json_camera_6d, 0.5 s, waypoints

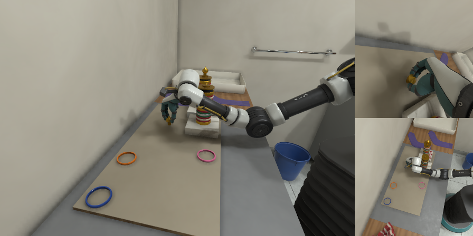R -35 3 818, -2 89 46, -61 -37 70, 22, tips 15 29 124, 24 66 125, 6 65 125, -10 41 57, -21 40 52. Base. Camera 438, 2 -89 -45
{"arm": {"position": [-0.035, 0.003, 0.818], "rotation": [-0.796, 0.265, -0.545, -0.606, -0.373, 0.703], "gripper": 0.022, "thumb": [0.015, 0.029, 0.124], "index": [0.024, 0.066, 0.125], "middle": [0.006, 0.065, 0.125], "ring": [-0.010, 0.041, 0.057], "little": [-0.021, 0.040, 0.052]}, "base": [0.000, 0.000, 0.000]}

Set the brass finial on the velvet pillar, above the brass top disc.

{"arm": {"position": [-0.048, 0.007, 0.793], "rotation": [-0.664, 0.332, -0.670, -0.748, -0.313, 0.586], "gripper": 0.007, "thumb": [0.017, 0.047, 0.118], "index": [0.022, 0.055, 0.122], "middle": [0.006, 0.057, 0.122], "ring": [-0.010, 0.042, 0.056], "little": [-0.021, 0.041, 0.051]}, "base": [0.000, 0.000, 0.000]}
